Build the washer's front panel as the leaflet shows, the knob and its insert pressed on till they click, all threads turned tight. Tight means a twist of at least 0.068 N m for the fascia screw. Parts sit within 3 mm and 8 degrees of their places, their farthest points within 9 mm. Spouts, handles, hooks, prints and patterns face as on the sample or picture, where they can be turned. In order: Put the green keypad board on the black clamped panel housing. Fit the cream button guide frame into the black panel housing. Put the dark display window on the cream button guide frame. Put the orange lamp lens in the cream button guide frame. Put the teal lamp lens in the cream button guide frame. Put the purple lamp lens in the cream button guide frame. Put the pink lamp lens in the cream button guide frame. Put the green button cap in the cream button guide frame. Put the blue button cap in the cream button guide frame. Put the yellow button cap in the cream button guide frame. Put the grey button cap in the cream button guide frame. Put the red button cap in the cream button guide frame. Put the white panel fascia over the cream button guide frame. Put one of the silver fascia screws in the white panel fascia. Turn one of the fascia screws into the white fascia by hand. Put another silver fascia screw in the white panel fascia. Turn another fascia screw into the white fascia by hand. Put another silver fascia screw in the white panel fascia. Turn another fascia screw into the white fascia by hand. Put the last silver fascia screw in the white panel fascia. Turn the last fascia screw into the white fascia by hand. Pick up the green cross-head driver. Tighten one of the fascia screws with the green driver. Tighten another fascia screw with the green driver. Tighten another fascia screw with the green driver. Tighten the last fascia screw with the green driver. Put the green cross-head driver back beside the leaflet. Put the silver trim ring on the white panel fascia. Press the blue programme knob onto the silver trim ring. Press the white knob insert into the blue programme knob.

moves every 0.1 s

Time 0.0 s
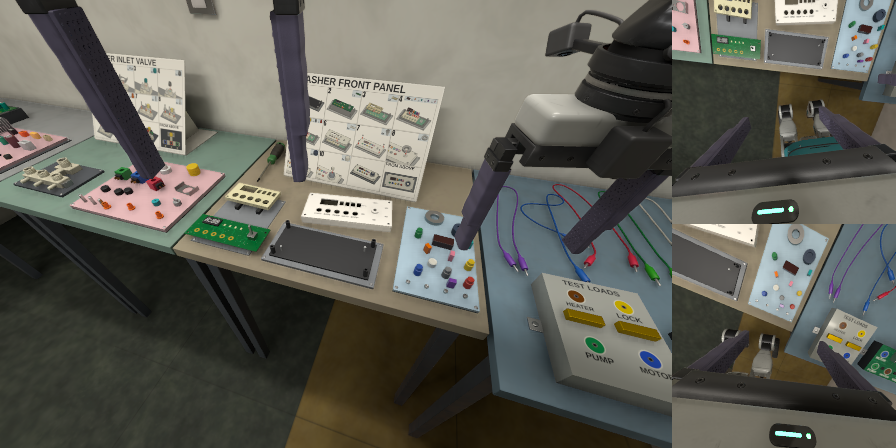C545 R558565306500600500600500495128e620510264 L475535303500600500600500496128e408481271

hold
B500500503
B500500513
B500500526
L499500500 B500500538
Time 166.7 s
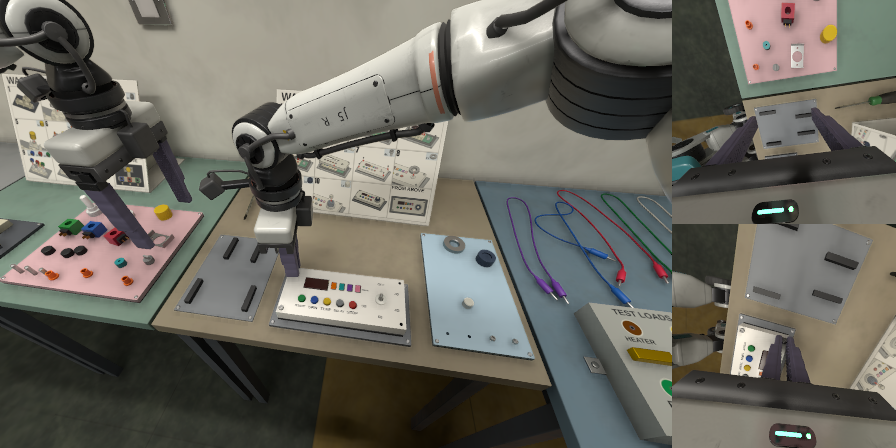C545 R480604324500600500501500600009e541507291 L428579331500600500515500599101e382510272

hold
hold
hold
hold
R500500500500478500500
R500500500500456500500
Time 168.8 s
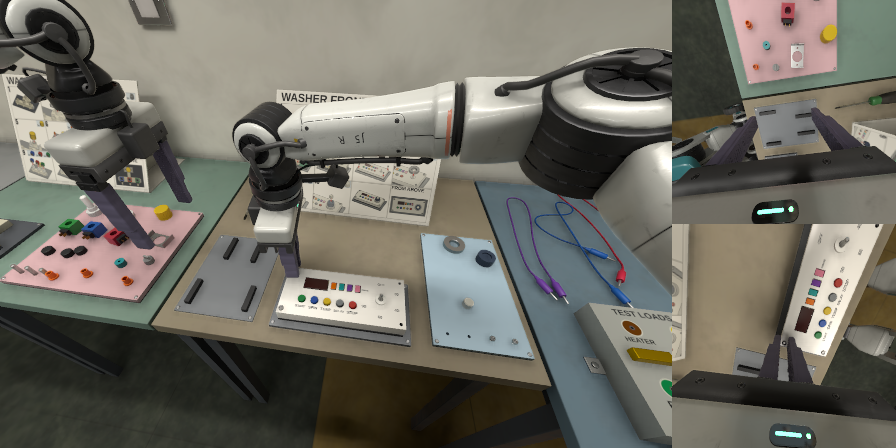C545 R480604324500600500507500400014e549522298 L428579331500600500515500599101e382510272

R500500500500447500500
R500500500500447500500
R500500500500447500500
R500500500500447500500e501501500
R500500500500447500500
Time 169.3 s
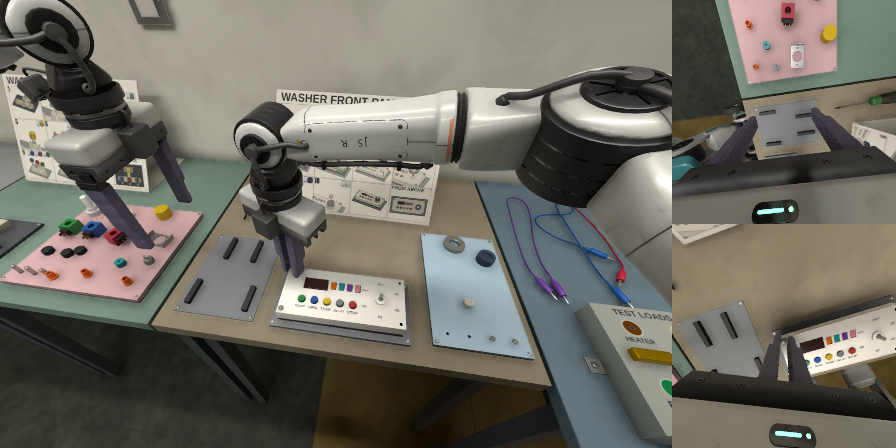C545 R480604324500600500588500452014e550525298 L428579331500600500515500599101e382510272

R500500500500447499500
R500500500500447499500
R500500500500447500500
R500500500500447500500
R500500500500447500500
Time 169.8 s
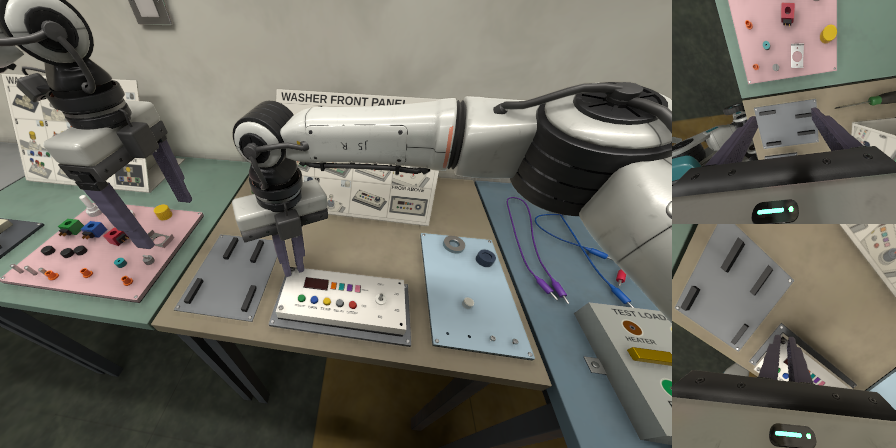C545 R480604324500600500592500539014e551528299 L428579331500600500515500599101e382510272

R500500500500450500500
R500500500500469500500
R500500500500489500500
hold
R500500500500500500487
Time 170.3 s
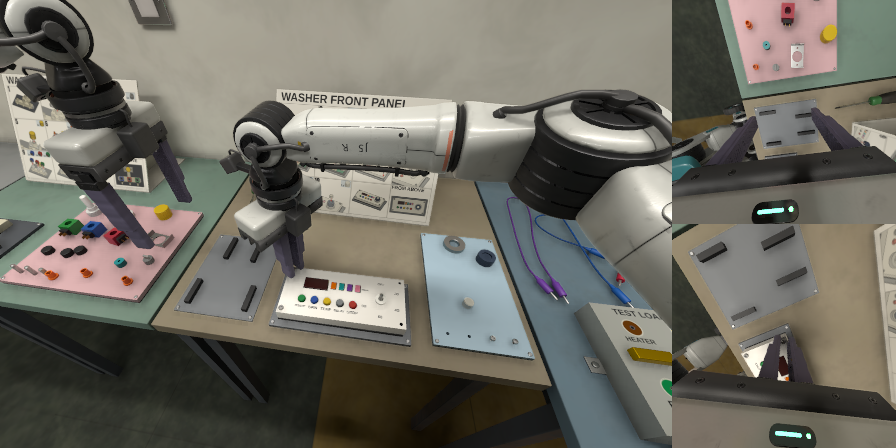C545 R480604324500600500564500577014e551529299 L428579331500600500515500599101e382510272

hold
hold
hold
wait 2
R501500501500523500500
R501500501500545499500
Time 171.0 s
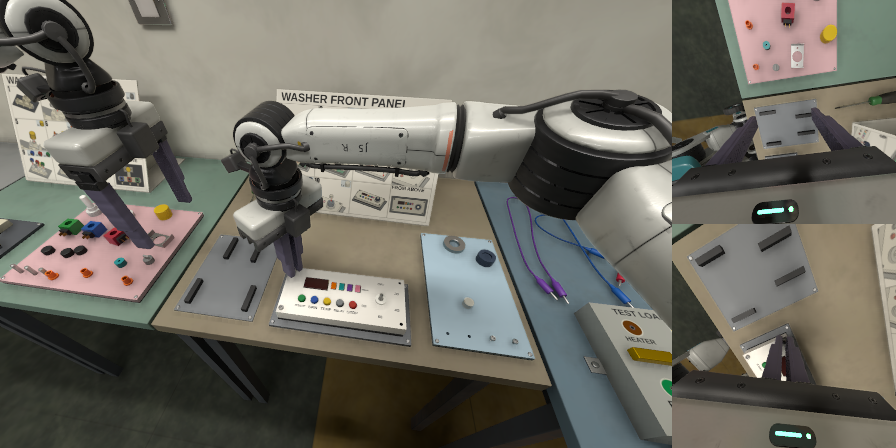C545 R480604324499600500573501568007e551529299 L428579331500600500515500599101e382510272

R501500501500553499500
R501500501501553500500e500491499
R501500501501554500500
R501500501500554500500
R501500501500554500500
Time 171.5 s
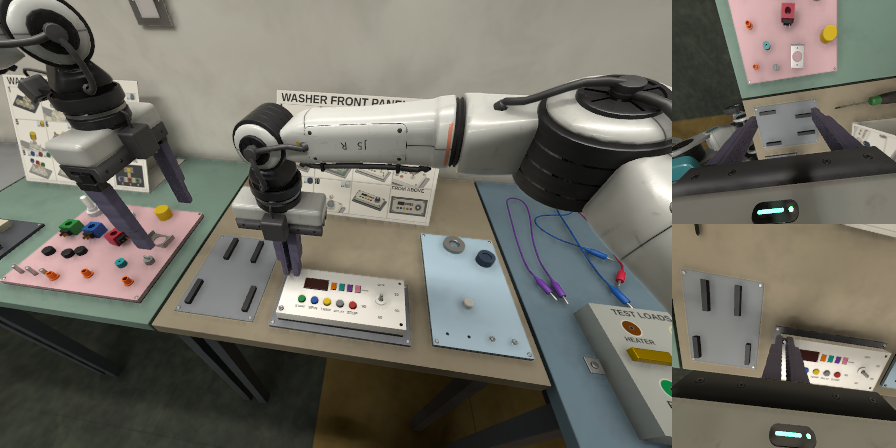C545 R480604324499600500599501486007e551526299 L428579331500600500515500599101e382510272

R502500501500554499500
R502500501500554499500
R502500501500554500500
R502500501500554500500
R502500501500554499500
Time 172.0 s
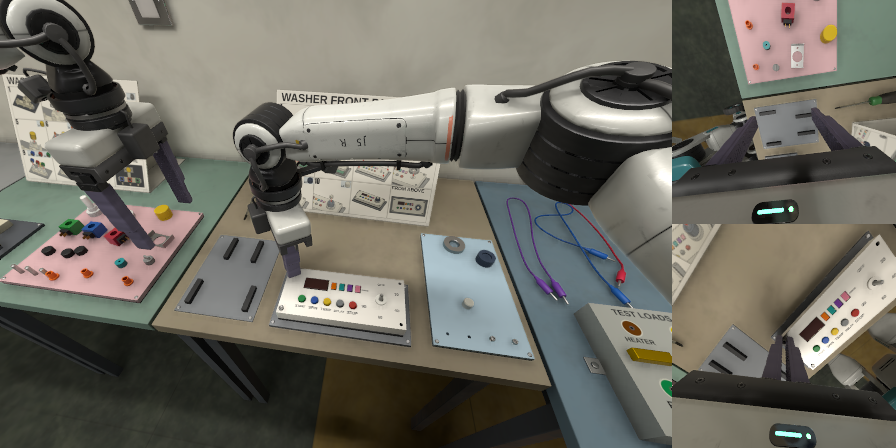C545 R480604324499600500533500406007e550524298 L428579331500600500515500599101e382510272

R502500501500554499500e496492498
R502500500500554499500
R502500500500554499500
R502500500500554499500
R502500500500554499500
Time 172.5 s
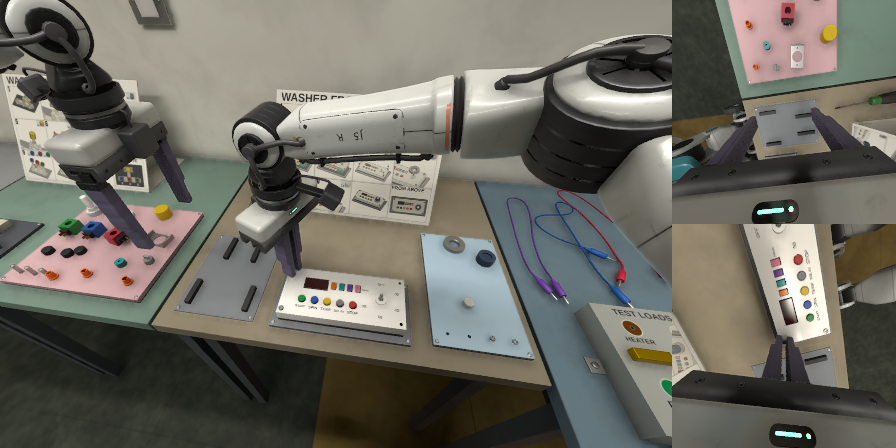C545 R480604324500600500438500421008e549520297 L428579331500600500515500599101e382510272

R502500500500554500500e497489497
R502500500500554500500
R502500500500554499500
R502500500500554499500
R501501500500554499500
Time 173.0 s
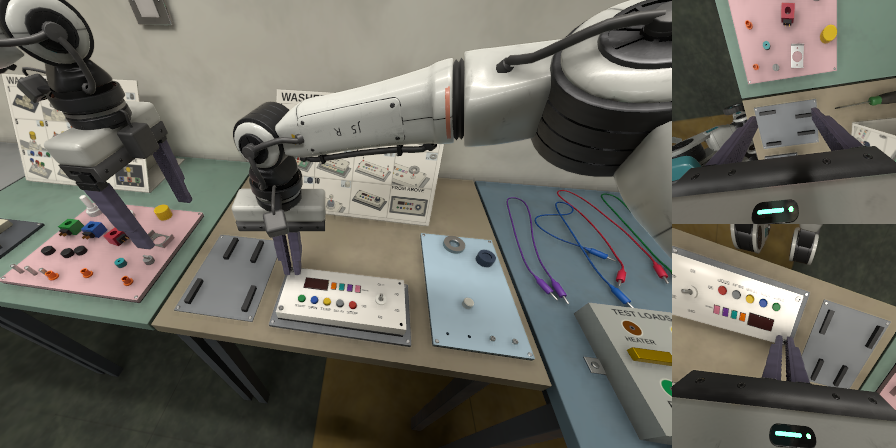C545 R480604324499600500400499500008e547515296 L428579331500600500515500599101e382510272

R501501500500554499500
R501501500500554500500
R501501500500553500500
R501501500500553500500
R501501500500553499500e491488493
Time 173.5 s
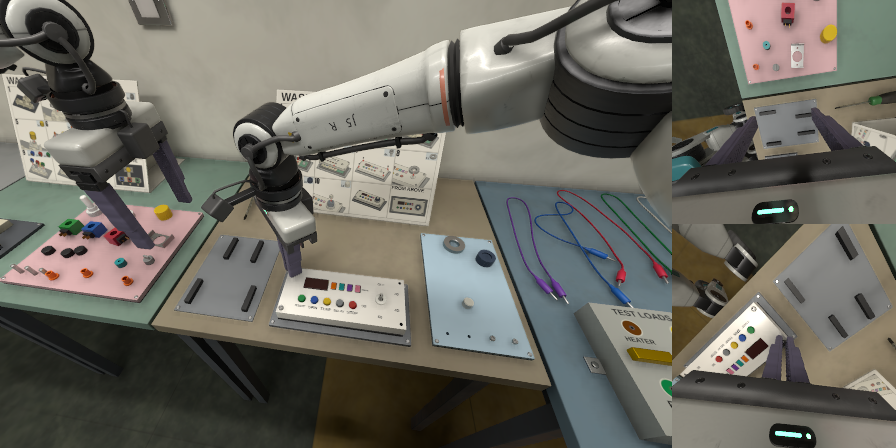C545 R480604324499600500447499584008e544510294 L428579331500600500515500599101e382510272

R501501500500549499510
R501501500500531500506
R501501500500511500500
hold
hold
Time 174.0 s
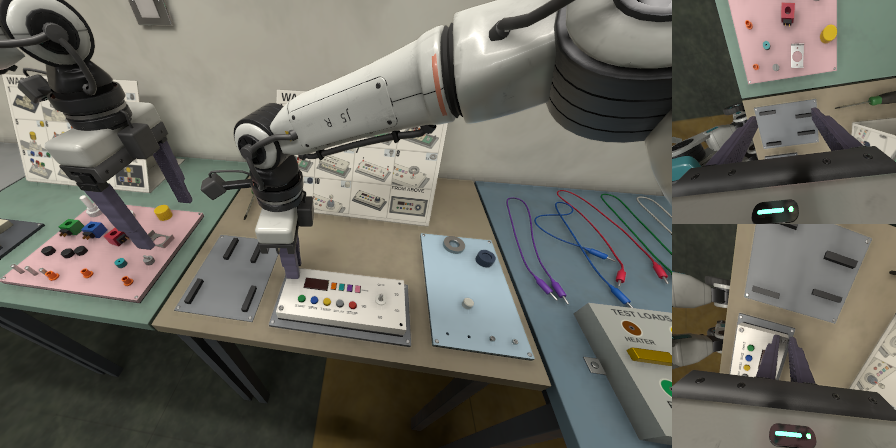C545 R480604324500600500502500600013e542507292 L428579331500600500515500599101e382510272

hold
hold
hold
R499500500500478500500
R499500500500455500500
R500500501500447500500
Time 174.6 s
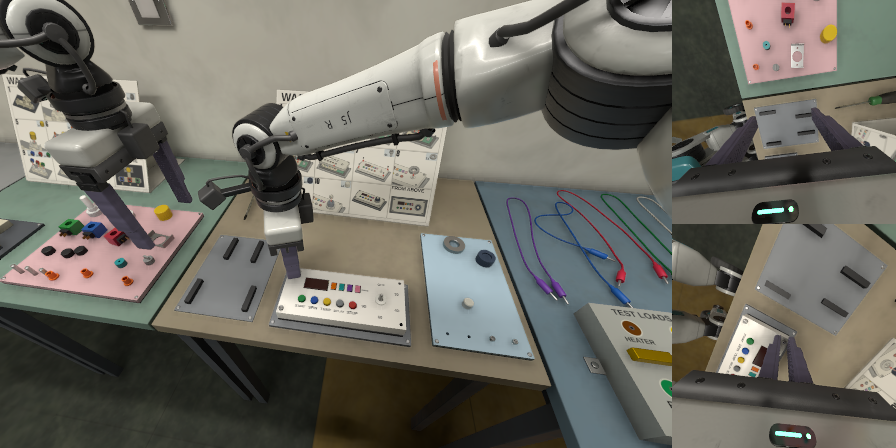C545 R480604324500600500479500598014e543509293 L428579331500600500515500599101e382510272

R501500501500447500500
R500500500500447500500
R500500500500447500500
R500500500500447500500
R500500500500447500500
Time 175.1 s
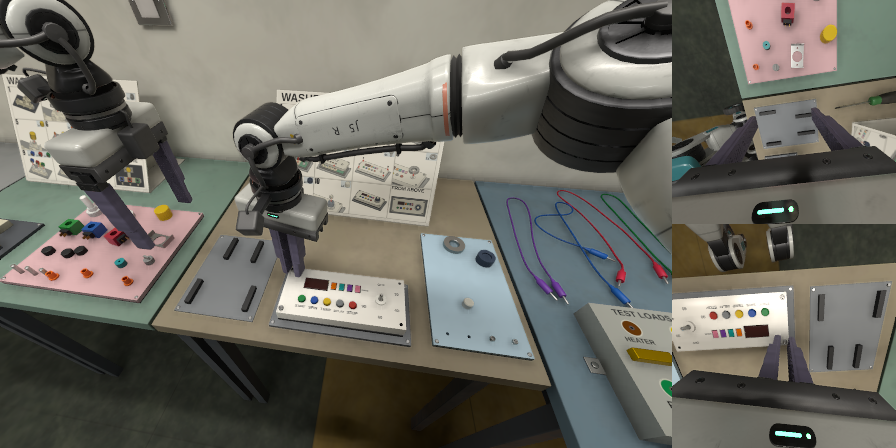C545 R480604324500600500403500525014e546515296 L428579331500600500515500599101e382510272

R500500500500447500500
R500500500500447500500
R500500500500447500500
R499500500500447500500
R500500500500447500500e502504501
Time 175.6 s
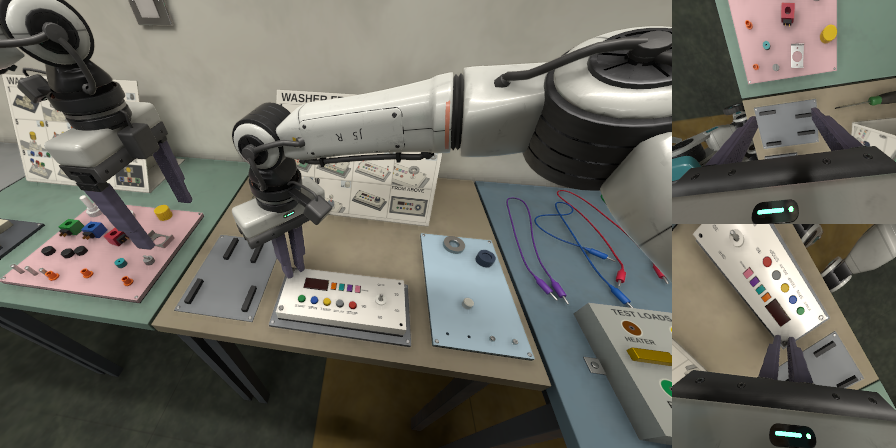C545 R480604324500600500420500440014e548520297 L428579331500600500515500599101e382510272

R500500500500447500500
R500500500500446500500
R500500500500446500500
R500500500500447500500
R500500500500447500500
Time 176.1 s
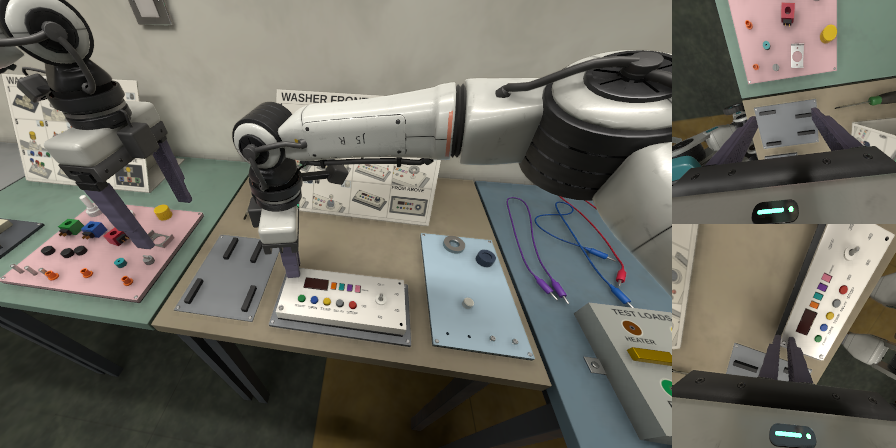C545 R480604324500600501518501402014e550523298 L428579331500600500515500599101e382510272

R500500500500447500500
R500500500500447500500
R500500500500447500500
R500500500500447499500
R500500500500447499500
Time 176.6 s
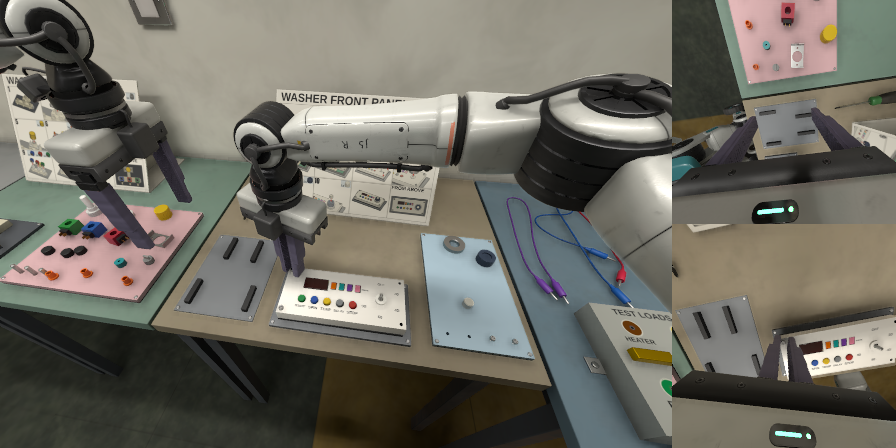C545 R480604324500600500588501453014e551527299 L428579331500600500515500599101e382510272

R500500500500447500500e499503501
R500500500500447500500
R500500499500447500500
R500500500500447500500
R500500500500450499500
